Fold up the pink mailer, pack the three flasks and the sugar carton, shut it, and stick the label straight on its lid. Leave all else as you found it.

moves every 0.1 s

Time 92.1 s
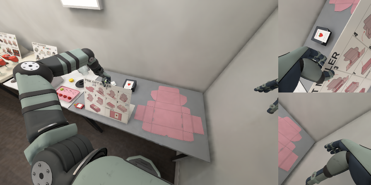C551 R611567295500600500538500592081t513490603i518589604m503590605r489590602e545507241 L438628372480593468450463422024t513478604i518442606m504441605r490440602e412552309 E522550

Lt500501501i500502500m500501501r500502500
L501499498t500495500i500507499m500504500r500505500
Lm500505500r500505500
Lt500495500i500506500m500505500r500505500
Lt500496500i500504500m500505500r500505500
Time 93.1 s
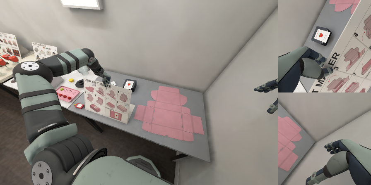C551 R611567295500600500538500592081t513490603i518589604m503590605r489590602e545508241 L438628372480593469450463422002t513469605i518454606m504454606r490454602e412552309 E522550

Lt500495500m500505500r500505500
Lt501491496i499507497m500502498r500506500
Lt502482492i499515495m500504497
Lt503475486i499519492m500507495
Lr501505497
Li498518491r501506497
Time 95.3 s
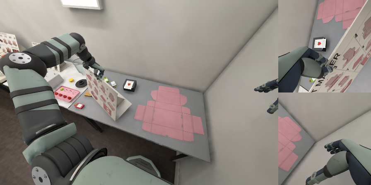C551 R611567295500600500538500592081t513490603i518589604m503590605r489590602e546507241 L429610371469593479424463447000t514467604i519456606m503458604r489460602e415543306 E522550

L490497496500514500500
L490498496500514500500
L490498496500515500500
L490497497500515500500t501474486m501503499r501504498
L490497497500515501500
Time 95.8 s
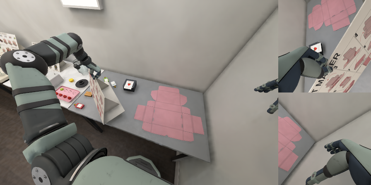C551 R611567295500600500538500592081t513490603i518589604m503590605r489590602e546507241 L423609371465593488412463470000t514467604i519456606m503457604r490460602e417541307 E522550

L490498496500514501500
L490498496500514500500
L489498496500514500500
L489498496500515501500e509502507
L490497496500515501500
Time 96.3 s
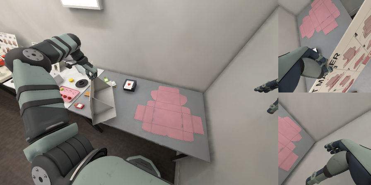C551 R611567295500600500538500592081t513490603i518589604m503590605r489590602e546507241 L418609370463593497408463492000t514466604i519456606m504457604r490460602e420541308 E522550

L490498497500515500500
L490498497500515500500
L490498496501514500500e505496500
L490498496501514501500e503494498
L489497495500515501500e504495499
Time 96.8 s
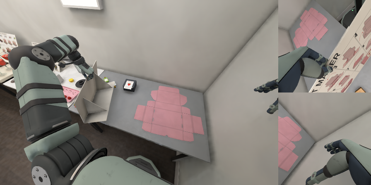C551 R611567295500600500538500592081t513490603i518589604m503590605r489590602e546507241 L411609370463593508409463519000t514466604i519456606m504457604r490460602e422539308 E522550

L489498496500515500500e505498501
L490500496500514500500t500474486i498518491m500502499r501505497e503500502
L490501497501514500500e502501502
L490506497501514500500e501503502
L490511497500513501500e500505503
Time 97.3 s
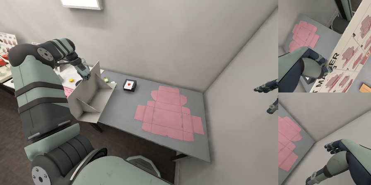C551 R611567295500600500538500592081t513490603i518589604m503590605r489590602e546508241 L405610369467593518418463543000t513466604i516456606m504457604r490461602e423538309 E522550

L493515497500509501500e499506503
L498518497e497507503
L500521497501501500500e496509504
L502520498e497509504
L509514496e500502501
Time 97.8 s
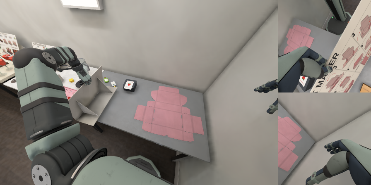C551 R611567295500600500538500592081t513490603i518589604m503590605r489590602e546508241 L404621369468593520422462550000t513466604i516456606m504457604r490461602e422542310 E522550

L516510492e503496499
L520507491e504493498
L521507491500500500500e505494499
L521508491
L520507492
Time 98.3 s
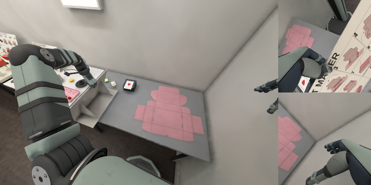C551 R611567295500600500538500592081t513490603i518589604m503590605r489590602e545508241 L413626366468593520422462550000t513466604i516456606m504457605r489460602e423538309 E522550

L513504494
hold
hold
hold
hold
Rt515507502i501506498m500503500
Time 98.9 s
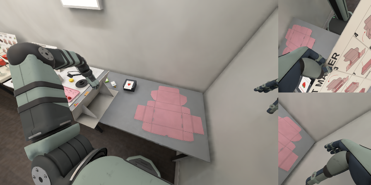C551 R611567295500600500538500592081t513490603i518589604m503590605r489590602e545508241 L416628365468593520422462550000t512466604i516456606m504456605r489460602e424537309 E522550

Rt540532497i502517491m500513497r499506498
Rt550558483i503524485m500523493r498518492
Rt533576466i504526480m500529487r497522488
Rt502570462i503518484m500523487r497523484
Rt485546473
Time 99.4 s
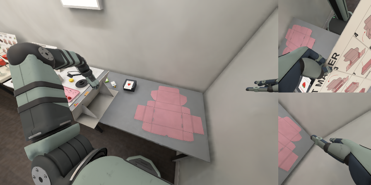C551 R611567295500600500538500592042t567564575i522616587m503620594r487612591e545508241 L416628365468593520422462550000t512466604i516456606m504456605r489459602e424537309 E522550

Rm501508492r499509492 Lt501475487i500518491
Rt489508497m501505494r499504495
Rt493504499 Lt500481491i500514493m500502499r501505498
Rm500502498 Lt500493498i500505498m500501500r500502499
Lt500501500i499500500m500499500r500499500
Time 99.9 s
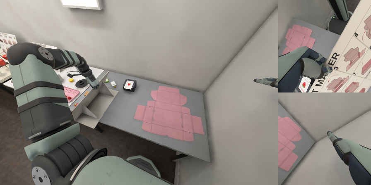C551 R611567295500600500538500592024t548587563i522618584m504628585r485621582e545508241 L416628365468593520422462550000t513466604i518455606m504456605r489459603e423537308 E522550

Rr500500501 Li498500500
Ri500502497r500500501 Li499499500m500499500r500499500
Rt501500500 Lt500500499m500499500r500499500
Lt500502500i500497500m500497500r500497500
Rr500500499 Lt500507500i500492499m500493500r501493500
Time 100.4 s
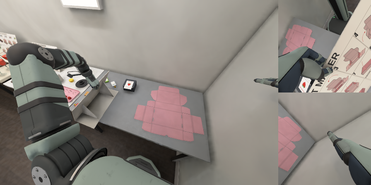C551 R611567295500600500538500592024t547587563i522618584m504629585r485621582e545508241 L416628365468593520422462550003t513469604i516453606m504454605r489457603e423537309 E522550

Lt500511500i500489499m500490500r500488500
Lt500508500i501492499m500491500r501491500
Rt499500500r500501500 L501499499i501496500r500492499
Rr500500501
Rr500500501 Lr500497500
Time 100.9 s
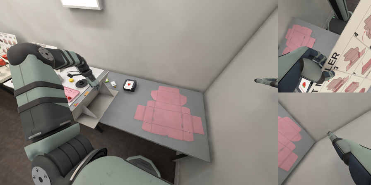C551 R611567295500600500538500592024t546587563i522618584m504629585r485622582e545508241 L416628365468593520422462550022t513478604i517443605m504444605r489444602e423538309 E522550

hold
hold
Rr500501499
R501503499r500501498 L502495498499500499500t500503500i500497500m500497500r500497500
R502519503499499499500 L510478495495500492500t500506500i500494500m500494500r500494500
R503537508497498498500 L520461493491499485500t500502500i500498500m500498500r500497500
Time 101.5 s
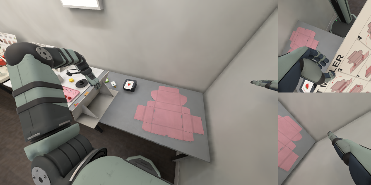C551 R611572297501600499537501593024t546587563i522618584m504629585r485621583e546508243 L419622364476596516419471551029t513481604i517440605m504440605r490439602e423537308 E522550

R504546511496498498500r500501499 L529463494489494482500t500504500i500496500m500496500r500496500
R504548511497498498500r500501499 L535479495489487483500t500506500i500495500m500494500r500494500
R503547511497498497500e511512520 L540503498490478487500t500509500i500491500m500491500r500491500
R503547510497498497500r500502498e516508514 L544521499491472490500
R503547510497498497500e521509512 L546530499492469492500
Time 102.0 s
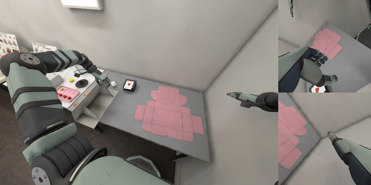C551 R613595302504600493534505594024t546587563i522618584m504629585r485622582e551514253 L438619362497600496404498527045t512489604i517432605m504432605r489431602e414543306 E522550

R503546510497498497500e522512515 L546530500492469493500
R504546510496498498500e523515516 L547531500492468493500
R504546511496498498500e521520521 L547531500492468492500
R504546511497498497500 L546531500493468492500
R503547511497498497500 L546531500493468492500
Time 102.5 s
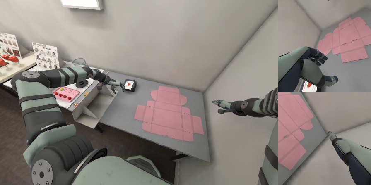C551 R615623309510599486531510595024t546587563i522619584m504629585r485622582e562523263 L465638362518597484407512464048t512491604i517431605m504431605r489430602e405559306 E522550

R503546511497498497500 L545531500493468492500
R503547511497498498500 L546532499493468492500
R504547511497498498500 L547532499492468492500
R504547511497498498500 L548532499492468492500
R504546511497498497500 L548532498493468492500
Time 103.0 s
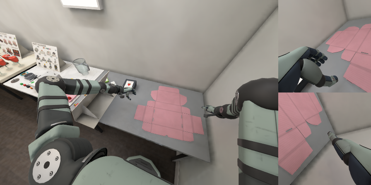C551 R616648316514597480528515595025t546587563i522619584m504629585r485622582e568541275 L490654363540591487444513418048t512491604i517431605m504431605r489430602e410570312 E522550

R503546511497498497500e504524509 L548533497493468492500e535528522
R502546511497498497500e506544514 L547533498492468493500e541530521
R504546511497498498500e503549513 L547533498492468493500e547531519
R503548511497498498500 L548533498493468493500e554534516
R503543510498498498500i500501499 L545530497493471493500e553534510
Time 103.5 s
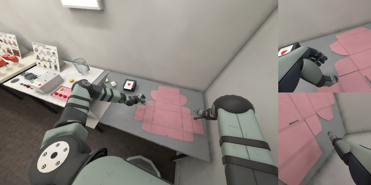C551 R618673322519595475525520595025t546587563i522619583m504629585r485622582e571564281 L515671363555583502500503400048t512491604i517431605m504431605r489430602e432585322 E522550

R502527505499499498500i501502498 L529519496496482495500
R501508501i500501499 L511506497499493498500
Ri500501499
Ri500501499
hold
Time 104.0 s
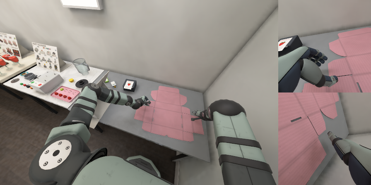C551 R618677323520594474525520595025t546587563i522621582m504629585r485622582e572571282 L520674363558582506511500401048t512491604i517431605m504431605r489430602e440591323 E522550

hold
hold
L500500499
R500499498
hold
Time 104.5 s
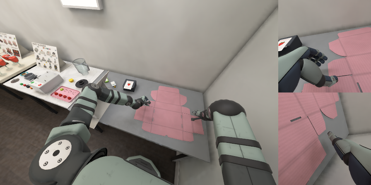C551 R618677323520594474525520595026t546587563i522621581m504629585r485622582e571571282 L520674363557582506511500401048t512491604i517431605m504431605r489430602e440591323 E522550

hold
hold
R499518500 L500518497
R498535500 L501535494
R498534499 L501535494
R498520498500499500500 L499521497500499500500
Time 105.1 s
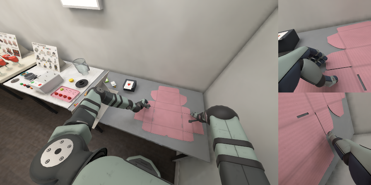C551 R618688324520594474525521595026t546587563i522621581m504629585r485622582e573580281 L520685361557582506510500401048t512491604i517431605m504431605r489430602e444597322 E522550

R489508492500497500500 L489509494499498500500
R479503485500495500500i500498502 L478504489498498500500
R473501483499494500500m502498503 L472504489497498500500
R473501483499494500500i502498502 L471503490496497500500r498501500
R473501484499494501500m502497503e488491503 L471503490496497500500
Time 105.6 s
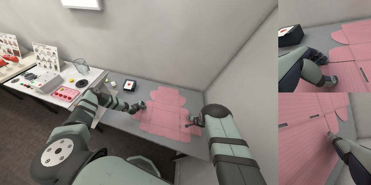C551 R609690319523595477518519596026t546587563i520621581m503631584r485622582e568578284 L511686359558581507514498401048t512491604i517431605m504431605r492429602e438597321 E522550

R473501483498494501500i503499501m502497503e494489502 L472503489496498500500
R473501482498494501500i503499501m502497503e499490501 L473503488496498500500
R472501482498494501500i503498501e499490500 L472503487496497500500r497501501e478499493
R473501482498493500500i504498501m503497504e500493500 L472503488496497500500
R473501483498493500500i504498502e502492499 L472503488496498500500r496501501
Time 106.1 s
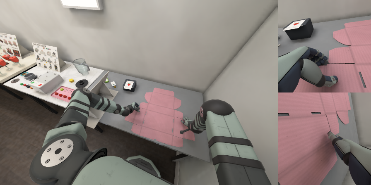C551 R596690311525595479508519598026t546587563i522621580m502630584r485622582e566572284 L498686354558581506519493402048t512491604i517431605m504431605r492430602e426595319 E522550

R473501483498493501500e503493499 L471503488496498499500
R473501482498494501500i503497503e503494499 L471504488496497499500
R472502482498494500500i502498502e503496499 L472504488496497500500r496500500
R472502482498493500500i502498502m503497503e503498499 L472504487496497500500r495500500
R472502482498493501500m504496504 L471504487495497500500
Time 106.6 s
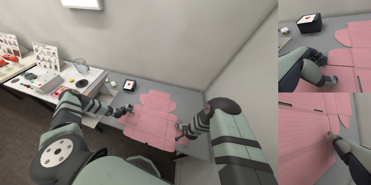C551 R583689303527595482499519598025t546587563i522620581m503630585r485622582e568569284 L485685350559581505523489403048t512491604i517431605m504431605r491431602e415592314 E522550

R472502482498493501500m504497503e496500501 L471504488495497500500r495499501
R472502482498493500500i502498503m504497503e500502500 L471504488496498500500
R473501482498493500500e497501501 L471504487496498500500
R474501482497493500500e497501501 L472504487496497500500r496496501
R473502482497493500500i503499501e501505500 L472505487496497500500
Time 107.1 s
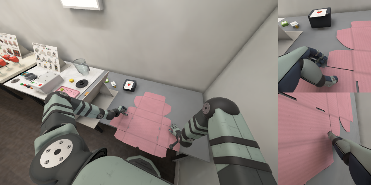C551 R570690295529595485488519598025t546587563i522620582m504629586r485622582e566570284 L471685345560580504527484405048t512491604i517431605m504431605r489433602e406589308 E522550

R473502481498493500500m503497503e497505501 L472505487495497500500r496495501
R475502482498494500500e497506501 L472505487495497500500r496494501
R483501488497496500500 L481505490
Ri503499501m503496504 Lr496493501
Ri503499501 L496505496498500500500
